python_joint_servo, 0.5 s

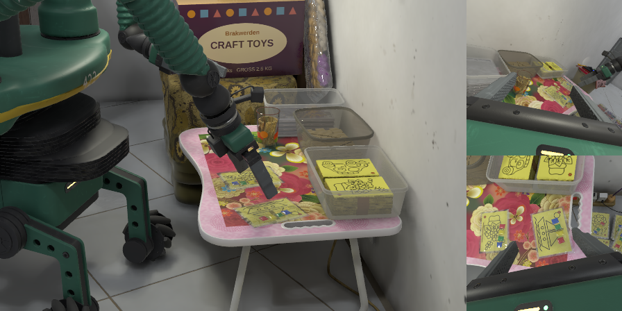R joints 8 55 31 104 119 -6 22, 551 24 338, 30 37 -88, 71 -71 -5, 110. L joints 93 59 6 129 71 72 5, 319 383 430, 92 -36 -19, -32 -93 18, 110. Torso joints 159. Camera 940 -1331 984, -28 88 -39, 95 31 1
right.servo_j([0.132, 0.968, 0.539, 1.813, 2.069, -0.110, 0.390])
right.gripper.move(0.110)
left.servo_j([1.618, 1.023, 0.110, 2.252, 1.241, 1.252, 0.086])
left.gripper.move(0.110)
torso.move(0.159)

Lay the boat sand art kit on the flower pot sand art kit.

right.servo_j([0.011, 1.006, 0.467, 1.716, 2.076, -0.168, 0.441])
left.servo_j([1.619, 1.024, 0.110, 2.252, 1.239, 1.254, 0.086])
